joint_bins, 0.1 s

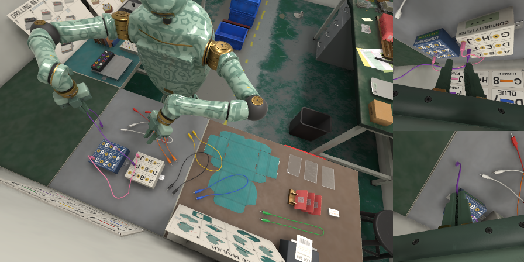R joints 114 41 -89 97 -122 122 -35, 517 -202 208, 0 -1 -100, -77 64 -1, 1. L joints 109 46 -99 126 -139 64 -143, 518 84 158, 54 -41 -74, 62 79 1, 21. Torso joints 255. Base. Camera 760 351 875, -44 -11 -89, -36 93 6

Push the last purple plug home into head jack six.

128 128 128 128 128 128 128 0 128 125 128 138 124 133 133 49 128 128 128 128
